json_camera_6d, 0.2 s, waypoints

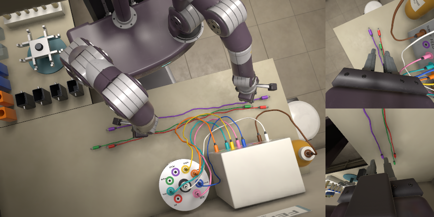R -112 67 1176, -28 9 96, 9 99 -7, 25. L 361 -50 1196, 39 24 89, -33 94 -11, 25. Base. Camera 1343, 0 -15 -99
{"right": {"position": [-0.112, 0.067, 1.176], "rotation": [0.957, -0.065, 0.282, 0.087, 0.994, -0.065], "gripper": 0.025}, "left": {"position": [0.361, -0.050, 1.196], "rotation": [0.861, 0.248, -0.444, -0.328, 0.938, -0.112], "gripper": 0.025}, "base": [0.000, 0.000, 0.000]}

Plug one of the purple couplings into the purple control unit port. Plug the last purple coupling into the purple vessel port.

{"right": {"position": [-0.142, 0.064, 1.207], "rotation": [0.869, -0.063, 0.491, 0.124, 0.988, -0.093], "gripper": 0.025}, "left": {"position": [0.384, -0.058, 1.227], "rotation": [0.853, 0.087, -0.515, -0.147, 0.986, -0.076], "gripper": 0.025}, "base": [0.000, 0.000, 0.000]}
